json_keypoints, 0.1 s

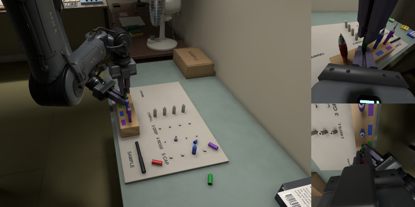R 209 37 913, 0 0 -100, -98 -19 0, 12. L 202 43 859, 76 -55 -34, -58 -81 0, 11. Base. Camera 176 -724 1409, 17 78 -60, 98 -20 0
{"right": {"points": [209.1, 37.4, 1033.0, 225.1, 40.6, 913.0, 193.2, 34.3, 913.0]}, "left": {"points": [110.0, 109.3, 899.6, 192.6, 30.8, 859.0, 210.6, 55.7, 859.0]}, "base": [0.0, 0.0, 0.000]}

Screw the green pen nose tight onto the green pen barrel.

{"right": {"points": [208.4, 37.7, 1033.0, 221.9, 33.7, 913.0, 194.9, 41.8, 913.0]}, "left": {"points": [110.2, 109.5, 899.7, 195.8, 35.4, 858.9, 207.5, 51.6, 858.9]}, "base": [0.1, -0.1, 0.001]}
